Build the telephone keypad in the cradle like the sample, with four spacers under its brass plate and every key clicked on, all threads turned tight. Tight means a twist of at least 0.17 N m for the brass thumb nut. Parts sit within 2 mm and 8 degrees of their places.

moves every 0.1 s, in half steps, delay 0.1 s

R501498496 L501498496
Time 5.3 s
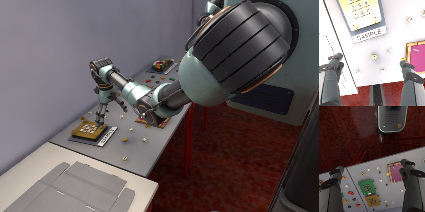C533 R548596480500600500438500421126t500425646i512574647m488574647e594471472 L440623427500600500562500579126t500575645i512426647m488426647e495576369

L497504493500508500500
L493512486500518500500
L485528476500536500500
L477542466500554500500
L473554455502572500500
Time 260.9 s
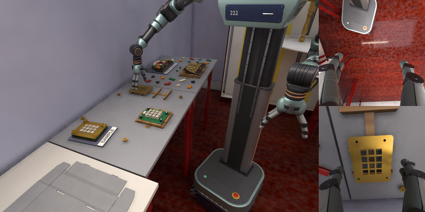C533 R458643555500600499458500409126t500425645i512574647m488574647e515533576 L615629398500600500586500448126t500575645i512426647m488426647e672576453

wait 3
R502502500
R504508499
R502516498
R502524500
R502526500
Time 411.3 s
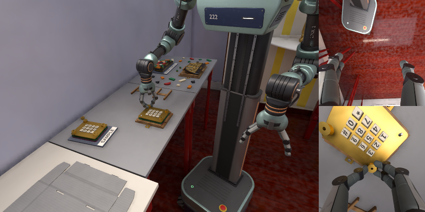C533 R476645485500600500404500472010t500484645i512512646m488510646e519563547 L588629378500600500586500448126t500575645i512426647m488426647e645576433

R500498500500538500500
R500498500500550500500
R500498500500530500500
hold
hold
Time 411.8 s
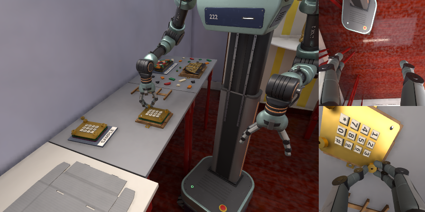C533 R476645485500600500400500497009t500485645i512512646m488510646e519563547 L588629378500600500586500448126t500575645i512426647m488426647e645576433

R502498500500530500500
R502498500500554500500
R500498500500540500500
hold
hold
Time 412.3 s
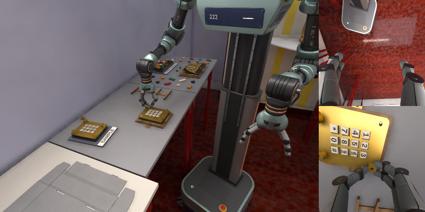C533 R476645485500600500403500523009t500484645i512512646m488510646e519563547 L588629378500600500586500448126t500575645i512426647m488426647e645576433

hold
R502498500500530500500
R502498500500554500500
R502498500500540500500
hold
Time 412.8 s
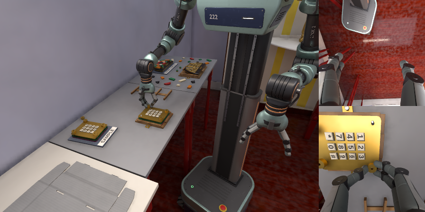C533 R477645485500600500409500542009t500484645i512512646m488510646e519563547 L588629378500600500586500448126t500575645i512426647m488426647e645576433

hold
R500498500500530500500
R500498500500554500500
R500498500500540500500
hold
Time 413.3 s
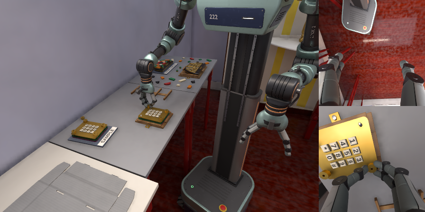C533 R477645485500600500425500567010t500484645i512512646m488510646e519563547 L588629378500600500586500448126t500575645i512426647m488426647e645576433

hold
hold
R500502502500544500500
R499506504500580500500
R499506504500560500500
